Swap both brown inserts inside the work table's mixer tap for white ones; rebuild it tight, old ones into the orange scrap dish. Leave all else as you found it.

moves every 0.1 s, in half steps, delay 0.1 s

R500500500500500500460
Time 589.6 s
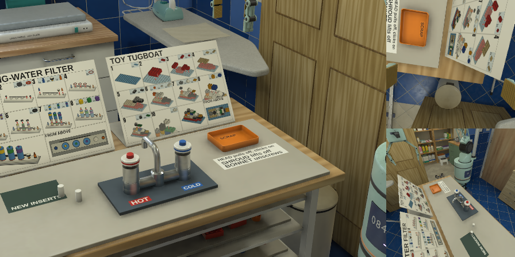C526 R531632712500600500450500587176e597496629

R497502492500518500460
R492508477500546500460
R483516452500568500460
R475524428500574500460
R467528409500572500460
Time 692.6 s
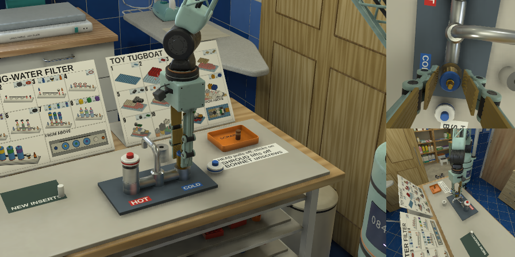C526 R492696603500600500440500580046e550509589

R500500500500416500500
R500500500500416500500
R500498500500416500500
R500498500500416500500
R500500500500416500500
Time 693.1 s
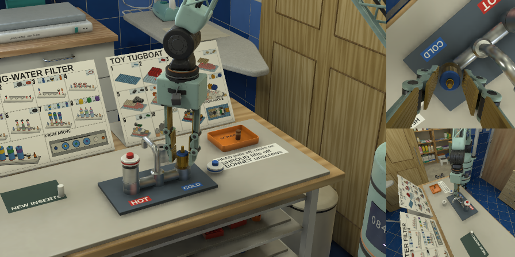C526 R492696603500600500401500517046e550509589

R500500500500416500500
R500500500500416500500
R500498500500416500500
R500500500500422500500
R500500500500450500500
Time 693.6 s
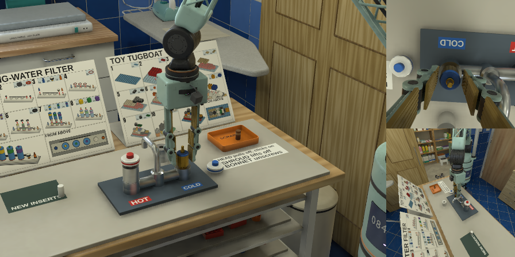C526 R492696603500600500413500451046e550509589

R500500500500480500500
hold
R500500500500502500460
R500500500500502500460
R500500500500500500460
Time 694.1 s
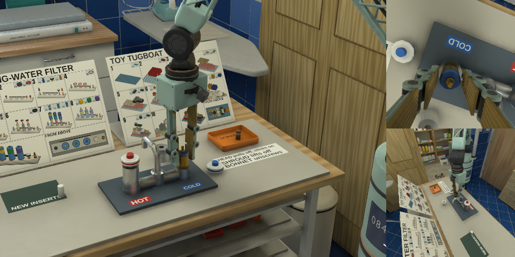C526 R492696603500600500426500433045e550509589

R500500500500500500460
R498500499500500500466
hold
hold
hold
R498500499500534500500
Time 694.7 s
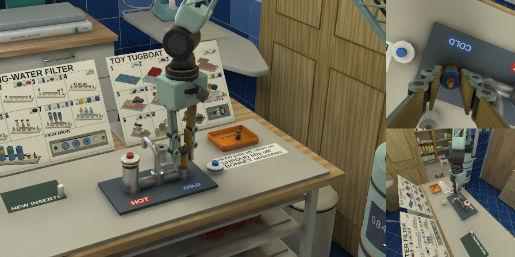C526 R492696603500600500426500433033e550509589

R498500499500568500500
R498500499500584500500
R498500499500584500500
R498500499500586500500
R498500499500586500500
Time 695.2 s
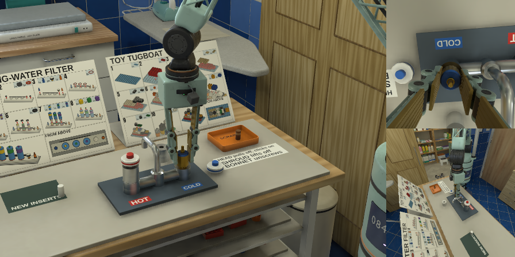C526 R492696603500600500401500486033e550509589

R498500499500586500500
R498500499500586500500
R498500499500586500500
R498500499500586500500
R498500499500586500500
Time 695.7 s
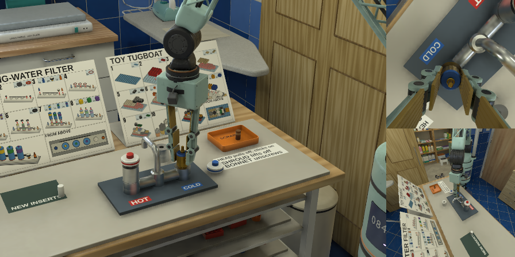C526 R492696603500600500418500558033e550509589

R496500499500586500500
R496500499500586500500
R496500499500586500500
R498500499500586500500
R498500499500586500500
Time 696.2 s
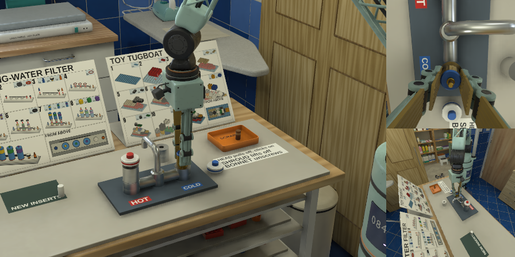C526 R493696603500600500480500598033e550509589

R498500499500586500500
R498500499500586500500
R497500501500586500500
R497500501500586500500
R497500501500586500500
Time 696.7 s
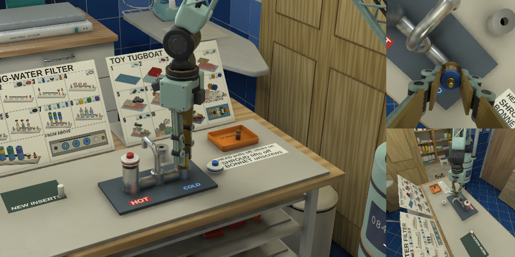C526 R493696603500600500553500585033e550509589

R497500501500586500500
R497500501500586500500
R497500501502586501500
R497500501502586501500
R497500501500586500500
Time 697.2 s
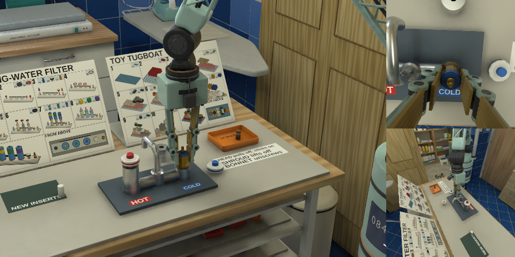C526 R492696603500600500595500533033e550509589

R497500501500586500500
R497500501500586500500
R497500501500586500500
R499500502500586500500
R499500502500586500500
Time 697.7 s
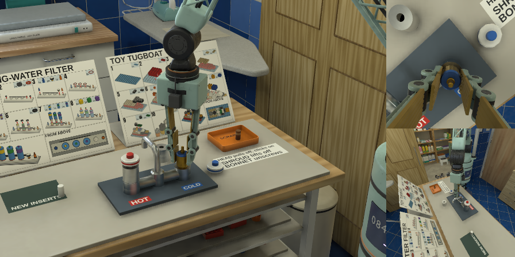C526 R492696603500600500588500452033e550509589

R500500500500586500500
R500500500500584500500
R500500500500584500500
R500500500500584500500
R500500500500580500500
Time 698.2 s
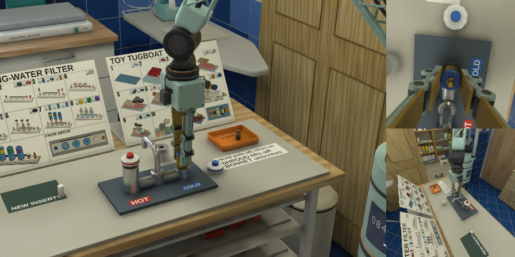C526 R492696603500600500531500405033e550509589

R500500500500552500500
hold
hold
hold
R500500500500500500513
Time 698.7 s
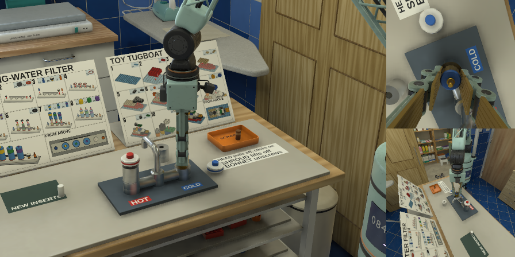C526 R492696603500600500501500400033e550509589

hold
hold
hold
R500500500500482500500
R500500500500450500500
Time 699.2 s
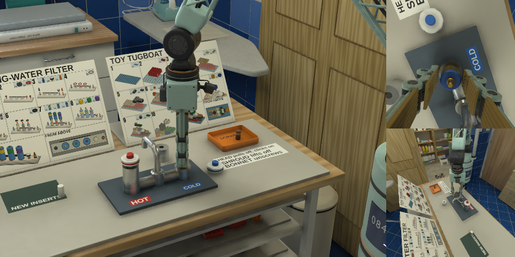C526 R492696603500600500501500400046e550509589

R500500500500424500500
R500500500500416500500
R500500500500416500500
R500500500500416500500
R500500500500414500500
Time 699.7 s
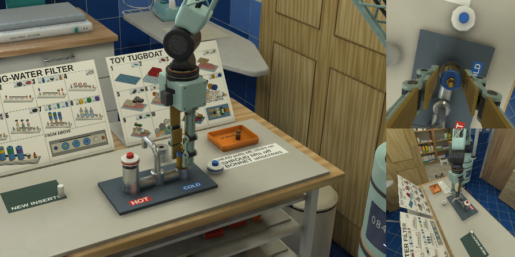C526 R492696603500600500569500428046e550509589

R500500500500414500500
R500500500500416500500
R500500500500416500500
R500500500500416500500
R500500500500416500500
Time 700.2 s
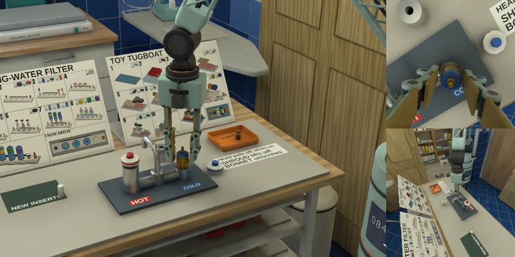C526 R492696603500600500600500495046e550509589

R500500500500416500500
R500500500500416500500
R500500500500416500500
R500500500500416500500
R500500500500416500500
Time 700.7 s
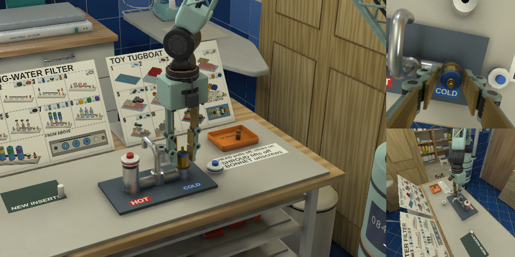C526 R492696603500600500576500565046e550509589

R500500500500416500500
R500500500500416500500
R500500500500416500500
R500500500500416500500
R500500500500416500500
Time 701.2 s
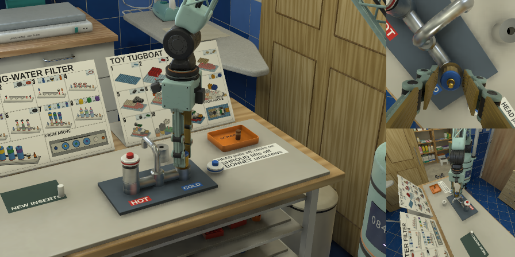C526 R492696603500600500518500598046e550509589

R500500500500416500500
R500500500500416500500
R500500500500416500500
R500500500500416500500
R500500500500416500500
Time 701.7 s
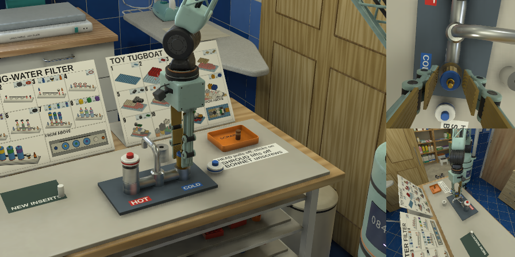C526 R492696603500600500440500580046e550509589

R500500500500416500500
R500500500500416500500
R500500500500416500500
R500500500500416500500
R500500500500416500500
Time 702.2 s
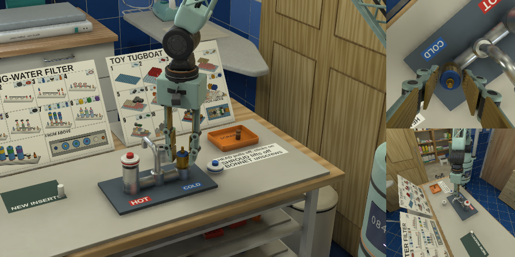C526 R492696603500600500403500524046e550509589

R500500500499416502500
R500500500499416502500
R500500500500416500500
R500500500500416500500
R500502500500434500500
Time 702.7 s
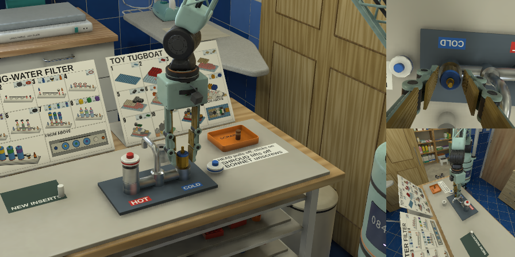C526 R492696603500600500417500445046e550509589

R500500500500466500500
hold
R500500500
R500500500500502500460
R500500500500500500460
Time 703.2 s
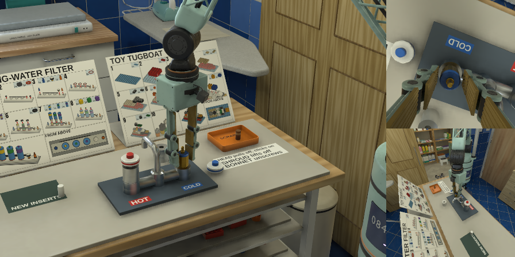C526 R492696603500600500426500433046e550509589

R500500500500500500460
R500500500500500500464
hold
hold
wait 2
R498500499500534500500
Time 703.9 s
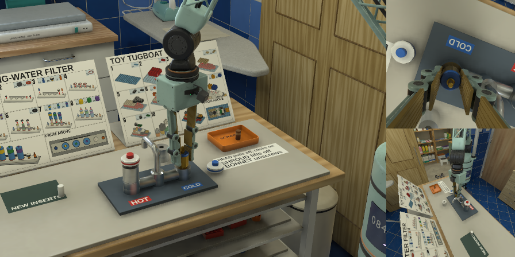C526 R492696603500600500426500433034e550509589

R498500499500568500500
R498500499500586500500
R498500499500586500500
R498500499500586500500
R498500499500586500500
